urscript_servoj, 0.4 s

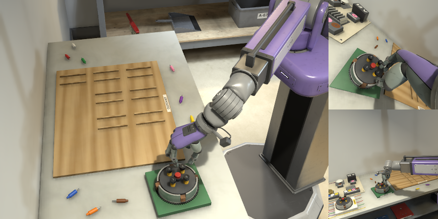R joints -31 85 53 -32 -64 62, 613 251 958, 0 0 -100, 93 -37 0, 28, tips 15 26 122, 24 69 123, 6 69 123, -8 32 79, -18 32 71. Torso joints 705. Base. Camera 997 916 1847, -32 -67 -67, -90 43 0
servoj([-0.5466, 1.4843, 0.053, -0.5619, -1.1213, 1.0771])
rq_move(179)
set_thumb([0.015, 0.026, 0.122])
set_index([0.024, 0.069, 0.123])
set_middle([0.006, 0.069, 0.123])
set_ring([-0.008, 0.032, 0.079])
set_little([-0.018, 0.032, 0.071])
set_torso([0.705])
set_base([0.000, 0.000, 0.0000])

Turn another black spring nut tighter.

servoj([-0.5631, 1.4723, 0.064, -0.5975, -1.1754, 1.1881])
set_middle([0.005, 0.069, 0.123])
set_ring([-0.008, 0.032, 0.078])
set_little([-0.018, 0.033, 0.071])
set_base([0.000, 0.000, 0.0003])
